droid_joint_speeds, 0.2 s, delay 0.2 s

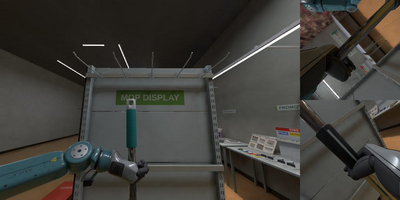R joints 48 7 -79 97 -41 -83 166, 548 60 124, 78 60 -18, 61 -80 0, 0, tips 13 48 117, 19 41 122, 3 34 115. L joints 117 41 -91 94 -32 31 43, 580 16 428, 77 -61 -16, 63 76 16, 0, tips 13 -48 115, 20 -46 123, 3 -34 109. Torso joints 267. Base. Head 0 -10. Camera 169 0 610, 99 0 17, 0 -100 0

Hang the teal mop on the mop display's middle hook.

[0.04, 0.03, -0.05, 0.02, -0.02, -0.02, -0.16, 1.00, 0.008, 0.004, 0.010, 0.000, 0.000, 0.000, 0.000, 0.000, 0.000, 0.04, -0.02, -0.01, -0.04, -0.04, 0.05, -0.02, 0.92, -0.016, 0.098, 0.071, 0.007, -0.086, 0.048, -0.009, -0.023, 0.019, 0.000, 0.000, 0.000, 0.00, 0.00, 0.00]
